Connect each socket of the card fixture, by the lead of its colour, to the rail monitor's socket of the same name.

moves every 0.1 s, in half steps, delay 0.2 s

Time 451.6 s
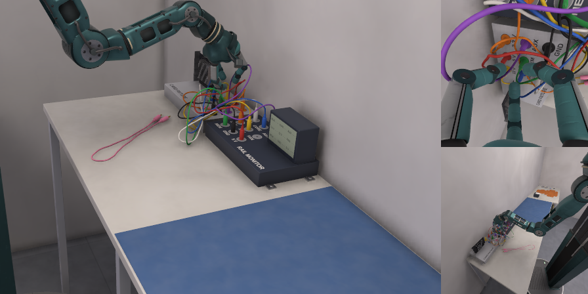C527 R511633622520590539402519506026t500478653i519511653m482510653e427601568

R437478495564544541500t500504498i496498498m504497498
R438496496561546549500t500499501i502501502m498501502
R443510496557544556500t500503501i499499502m501499502
R446514496552544560500t500501502
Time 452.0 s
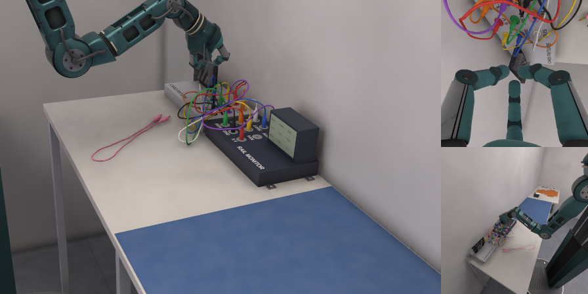C527 R498623622516572568407488535014t500483651i513507650m487507650e419605561

R450516496546546561500t500504501i497498501m503498501
R452518497542548563500t500505500i495497500m505497500
R452520497539550566500t500506500i495497500m505497500
R453520496536550566500t500506500i495497500m505497500
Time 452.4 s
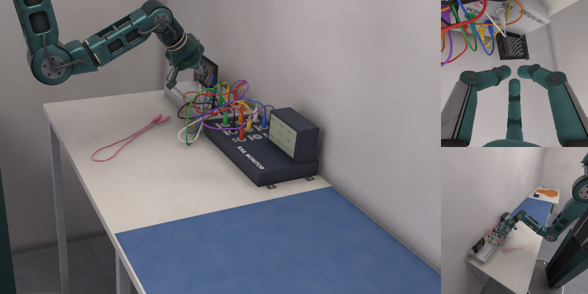C527 R485626621517547587445432548009t500487653i511506653m489506653e408608554

R454522497532550568500t500505500i495497500m505497500
R457524496528550571500t500502499i497499499m502499499
R460526496523550572500t500505497i493496496m507496496
R462530492517550573500
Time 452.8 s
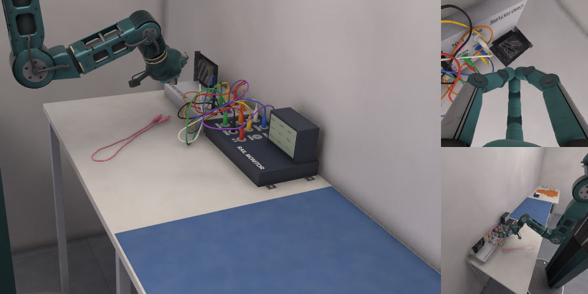C527 R475630621530537588504407538000t500492653i507504654m493504654e400608551

R463536490510550573500t500505498
R466542490504548574500
R470546488497546574500
R475552486492542571500
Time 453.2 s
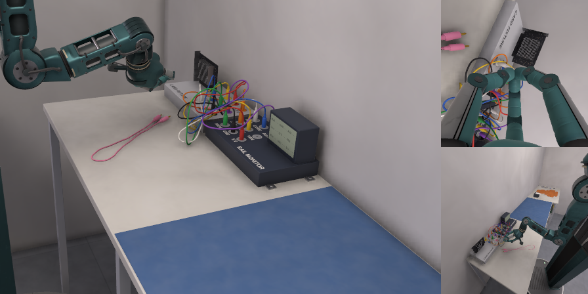C527 R468637619538547580556420520000t500492653i507504653m493504653e397609549

R477552488489534562500
R480552487486526551500
R483546486490514530500
R483538486497506512500
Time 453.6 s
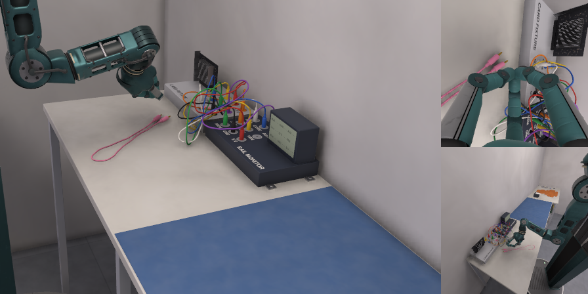C527 R462650615530571564592461500000t500492653i507504653m493504653e401608551

R488520492
R495506497
hold
hold
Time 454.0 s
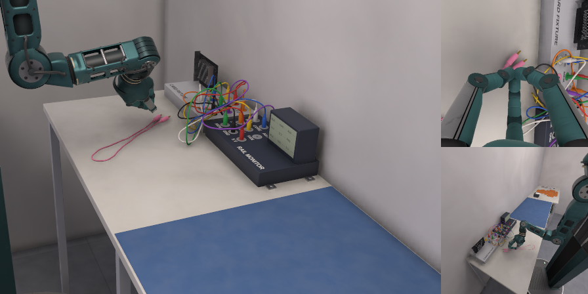C527 R459655614528573562594466498000t500492653i507504653m493504653e399608551

hold
hold
R506508516
R514518530498502499500
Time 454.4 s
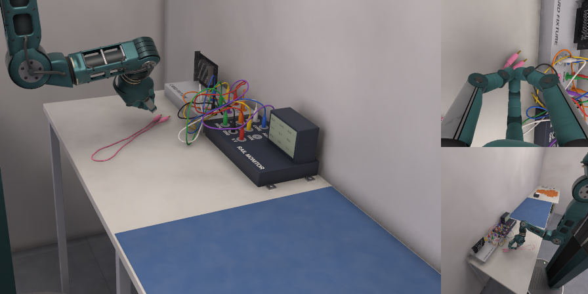C527 R459655614528573562594466498000t500492653i507504653m493504653e399608550

R518526538497504501500
R518532538
R512532529t500504498
R505526515m506497497
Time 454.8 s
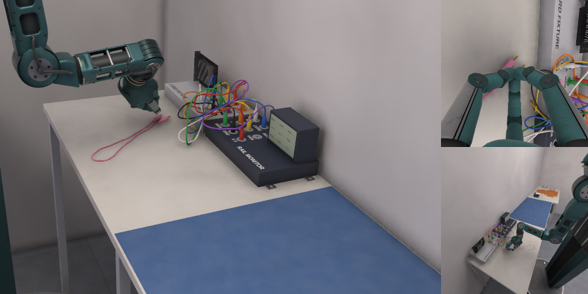C527 R463660621529574561594466497000t500492653i507504653m493504653e405608554

R500518504t500502499i497498498m503498498
R500510500t500500499i500500499m501500499
Rt500493499i506504499m494504499
R501504498t500492499m494504499
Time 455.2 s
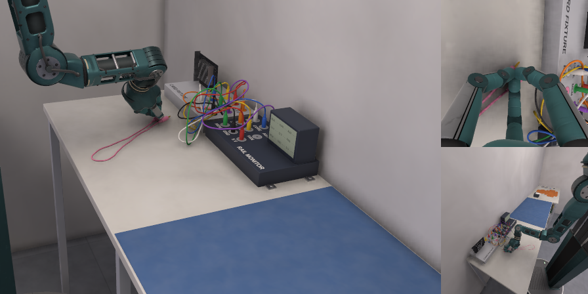C527 R463664623529574561594466497000t500492653i507504653m493504653e406608555

R502502501t500494500i505503500m494503500
Rt500499501m497501501
R500500500
Rt500499500i502501500m496503501
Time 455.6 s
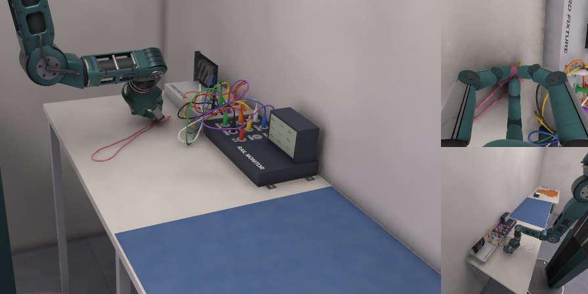C527 R463665623529574561594466497012t500484652i513507652m489507651e407608555

R500502500m495503501
Rt500498500
R500502500m496502501
R500502500
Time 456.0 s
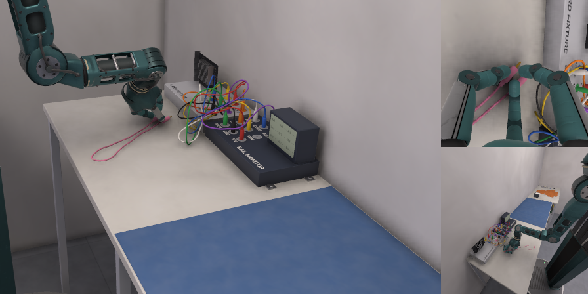C527 R463665623529574561594466497016t500484652i514508652m486508652e406608555

hold
R502502501m498501501
R502504501
Rm498501502
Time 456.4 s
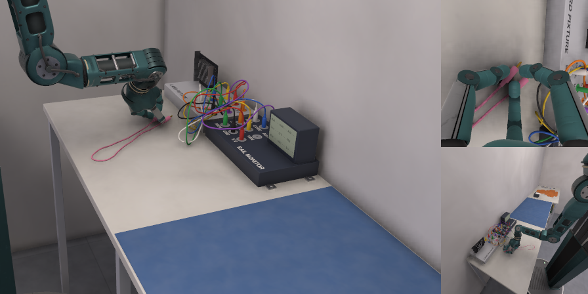C527 R463665623529574561594466497018t500483653i515508652m485509652e406608555

R500504500
R500504500t500503500i498499500m501499501
R500508500t500505500i496498500m505497500
R500510500t500505500m506497499
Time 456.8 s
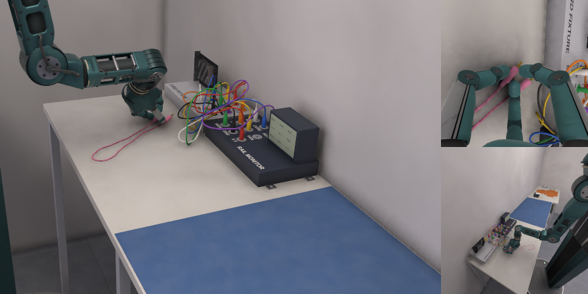C527 R463666623529574561594466497017t500484653i514508652m485509653e407608555

Rt500501500m501499499
R500510500t500503498i497498498m505497497
R500510500497502501500t500505497i495497496m508496495
R500508500t500504498m507496496
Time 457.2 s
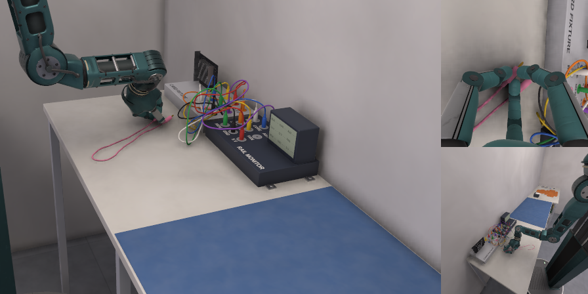C527 R463666623529573561594466497009t500488652i511506652m487507652e407608555

Rt500504498i497498498m508496496
R500506500
R500498500
R500490500
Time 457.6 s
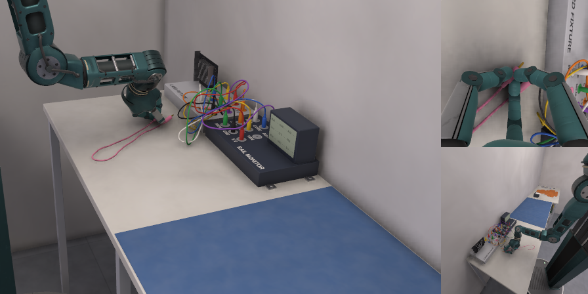C527 R463667623529574561594466496005t500488651i506504649m488507652e407608555

R501476503500504500500t500504499i501500501m506496497
R500468504500508500500t500502499i502501502m504498498
R498476503t500503499
hold
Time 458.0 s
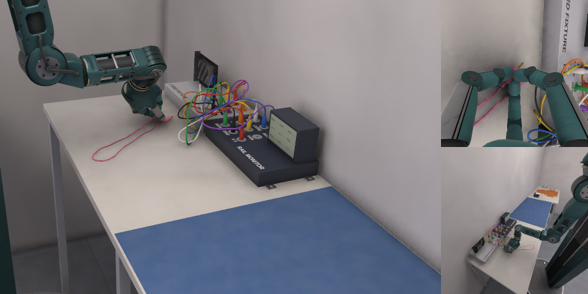C527 R464663623530574560594466494005t500487652i506504649m488507652e406608555

R499500502502502501500
hold
R500500500500500500500
R500498500498502499500
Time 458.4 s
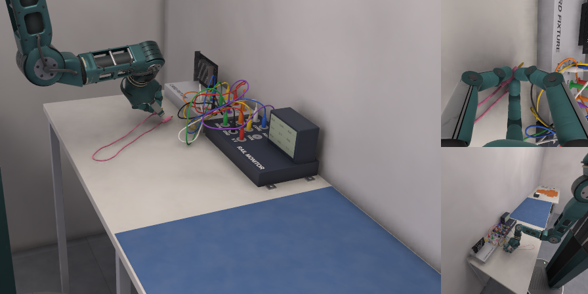C527 R463661624531574559594467492007t500487652i508504650m488507652e405608554

R501486510498512499500
R500474519500524500500
R500470529500532500500
R505474537500538500500
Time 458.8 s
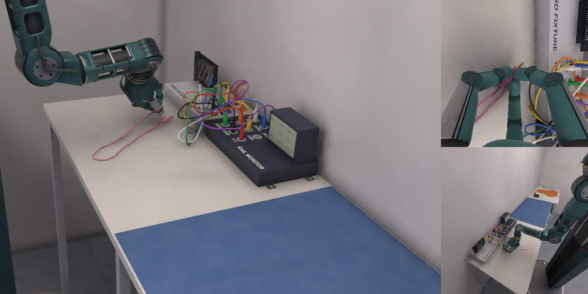C527 R464659625535575557593466487007t500487652i508504650m488507652e404608554

R509480541500542500500
R511486545502542501500
R517488547503540499500
R523492549501536498500
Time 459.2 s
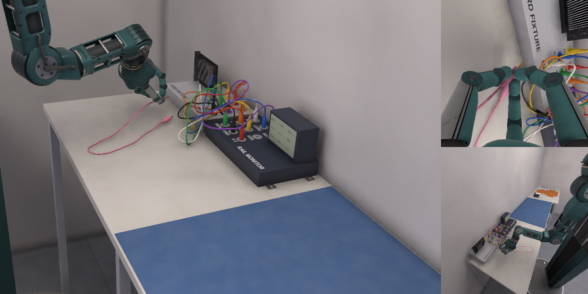C527 R466654634551575542584466457007t500487652i508504650m488507652e404608556

R530496546500526500500
R536500540500516500500
R533506531500510500500
R524512522
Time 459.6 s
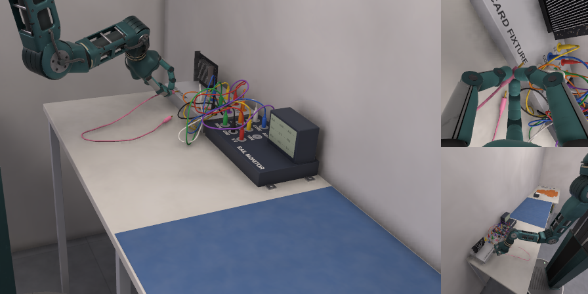C527 R472653643560574531573466441007t500487652i508504650m488507652e409607564

R514516511502502501500
R505516503
R500512500503500495500
R498508499505500489500t500502499m503498499
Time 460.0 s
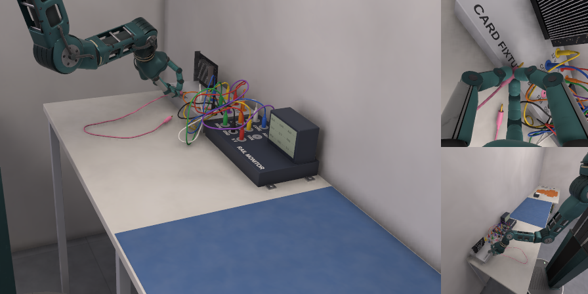C527 R476656646560574529572466439007t500487652i508504650m488507652e412605567

R497508498506500487500t500501500m501499500
R497510498506500487500t500499500m499500500
R498512499506500487500t500498500i501501500m499501500
R497514498505500489500t500497500i502501500m498501500
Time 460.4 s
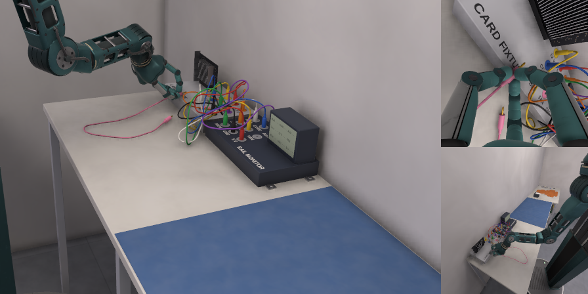C527 R475657646566567533568463437007t500487652i508505651m488507652e409606564

R497514498503500492500t500497500i502501500m498501500
R498510499500500496500i501501500m498501500
R498506499501500498500i500500499
Rm498501500
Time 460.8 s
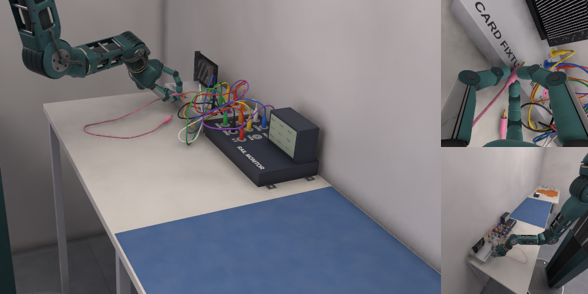C527 R475658646571562534566460436013t500484652i512507651m486508652e407607563

Ri498499499m499500500
Rm501499500
Ri497498499
hold
Ri496498498
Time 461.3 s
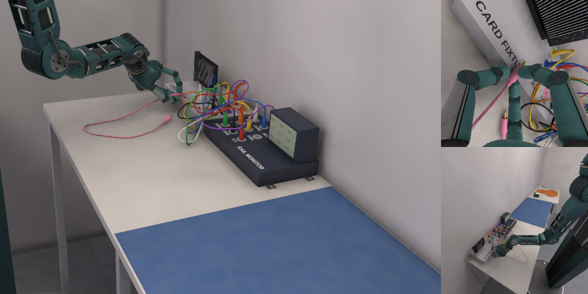C527 R475658646571561535566460436015t500483652i513507651m486508652e407607562

hold
Ri496497498
hold
Ri495497498
hold
hold
Ri495497498
hold
Ri495497498
hold
Ri494497497
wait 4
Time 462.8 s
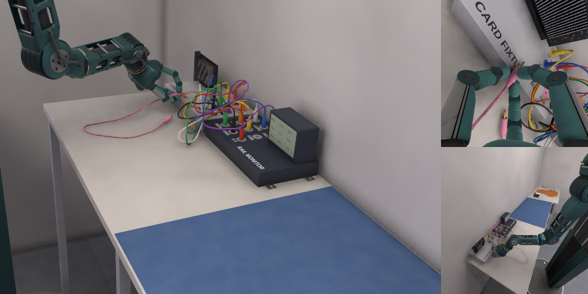C527 R475658646571561535565460436014t500483652i511506650m486508652e407607562

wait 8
Ri494497498
hold
hold
hold
hold
Ri495497497
hold
Rt500501500i499499500
Rt500504500i502501501m503498500
Rt500504500i503502501
Rt500505500i502501501m504498500
Rt500503498i495497498m504498498
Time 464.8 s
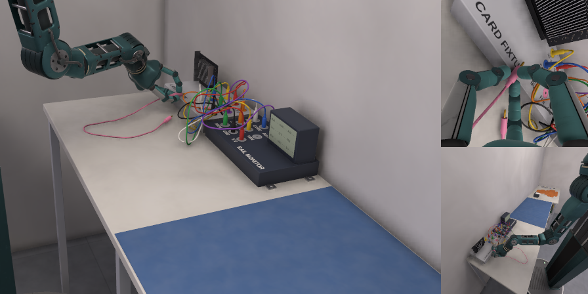C527 R475658646571561535566460436012t500486652i513507652m487507652e407607562

Rt500508495i487492493m510494493
Rt500512493i480489488m517491489
Rt500513493i480489488m517491489
R500502500m516492490
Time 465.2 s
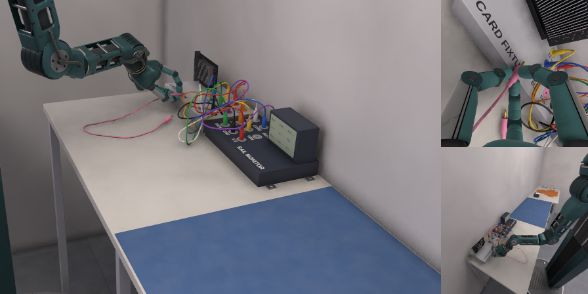C527 R475658646571561535566460436009t500488651i512507651m489506651e407607562

R498502499m516492490
R498500499i483490489m516492490
R500496500m516492490
R500490500
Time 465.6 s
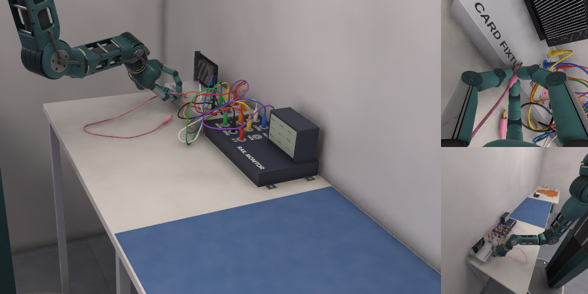C527 R475658646571561535566460436008t500488651i511506651m489506651e407607562

R496476495t500509495i487493492m513494493
R489462488t500508496i490494494m511495494
R483454482496490488500m511495494
R480450480490478472500m511495494
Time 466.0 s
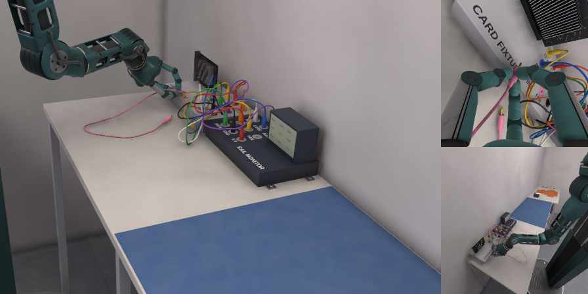C527 R474654645571562534566461436007t500488651i510506651m489506651e406607561

R484452477479466458500m511495494
R489456476470458447500m511495494
R497462475463454440500m511495494
R502466475458452440500m511495494
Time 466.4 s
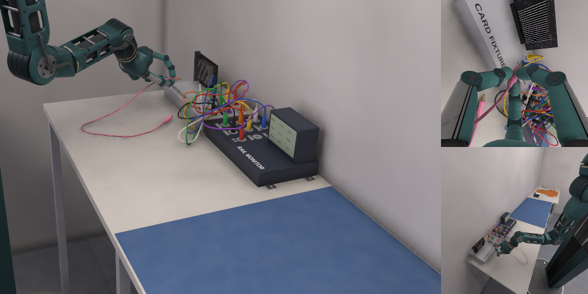C527 R470642640577546544563434459008t500488651i510506651m489506651e400608553

R507470474453454443500m511495494
R511472472448456445500m511495494
R517476473444458447500t500509495i488493493m513495493
R525480476440458449500t500511495i486492492m514493492
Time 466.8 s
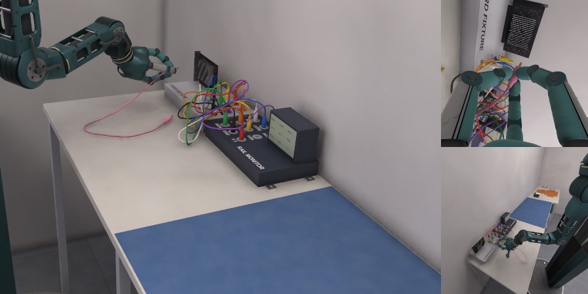C527 R471636635576532557539408499008t500488651i510506651m489506651e397609549

R531484477436460456500t500512494i485491490m516492491
R536488481432462461500t500513493i484491490m517490490
R542492487429464466500
R544496491424464470500
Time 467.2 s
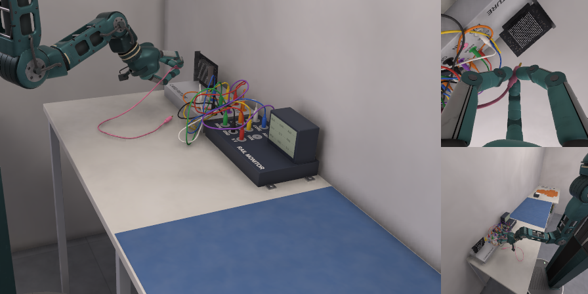C527 R477632630568534565498412548007t500488651i510506651m489506651e397609549

R548498493421466478500
R551498495420470484500
R554500502417472492500
R554502509416474501500
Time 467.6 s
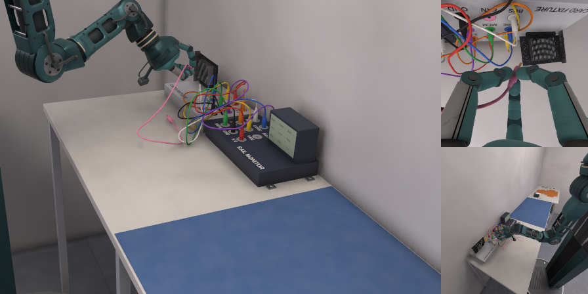C527 R488632627559560554464460584007t500488651i510506651m490506651e407607562

R546512511419478512500
R531528511423482519500
R516542508440488519500
R507554504462494514500
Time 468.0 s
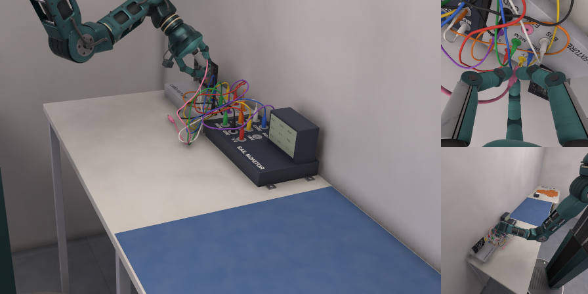C527 R497634628549584523450505587007t500488651i510506651m490506651e418602576

R501556498483498508500t500510495i488493493m513492492
R499546497t500509496i489494494m512493493
R498528499t500510495i488493493
R500512500t500509496i489494494
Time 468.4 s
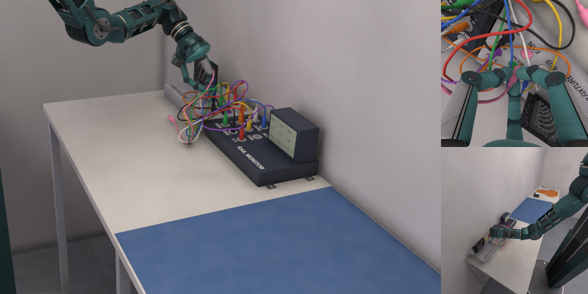C527 R498645628541591503446521581007t500488651i510506651m489506651e426594588

hold
R500500500
hold
Rt500510495i488493493
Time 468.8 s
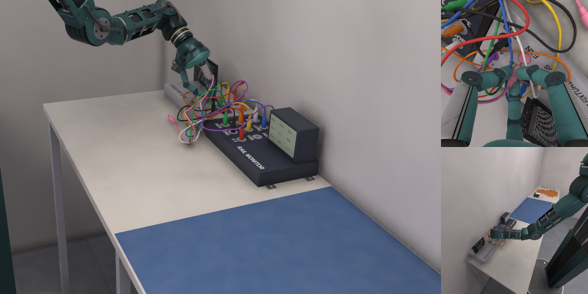C527 R498648628541591504446521581007t500488652i510506651m490506651e426594588

R500504500t500515492i482490488m518489488
R497510501t500516491i481489487m519489487
R497512501
R499512502498500499500
R500510500
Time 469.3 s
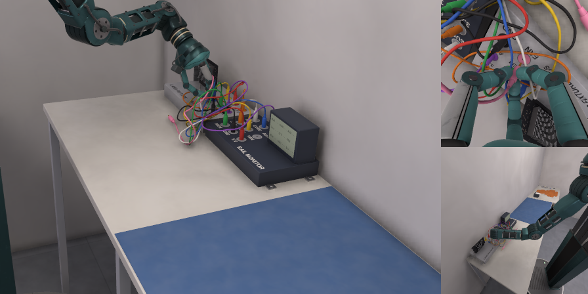C527 R498649628541591504446521581007t500488652i510506651m490506651e426594588

R500508500
R500508500
R500510500
R500510500
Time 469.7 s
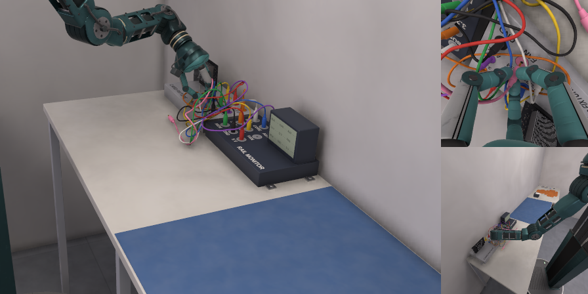C527 R498651628541591503446521581007t500488652i510506651m490506651e426594588

R500512500t500517490i479488486m521488485
R502512501t500520488i477487483m524486482
R503514499t500522487i474485481m527485480
R503514499i474485480
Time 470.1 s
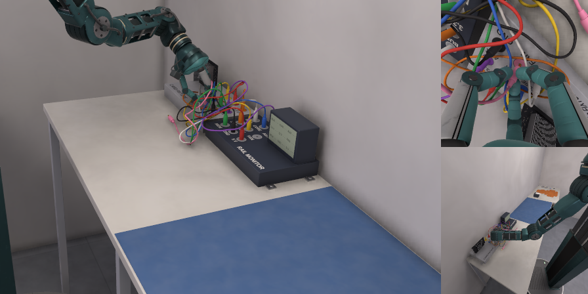C527 R498653628541591504446521581006t500488651i510506651m490506651e426594588

R503514499m527485479
R503518499
R503522499
R503524499
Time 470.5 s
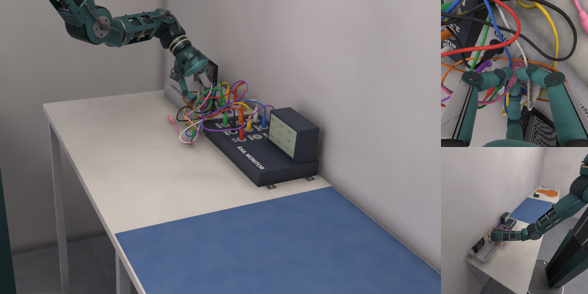C527 R498654628541591504446521581006t500489651i509505651m490506651e426593589

R503526499
R503524499
R503526499
R503528499
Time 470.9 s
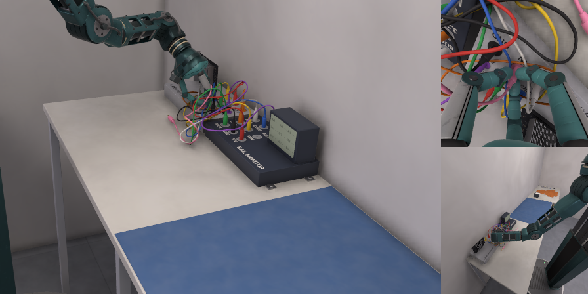C527 R498655628542591504446521581006t500488651i509505650m490506651e426593589

hold
hold
R501512498
R500500500t500518489i479488486m523487484
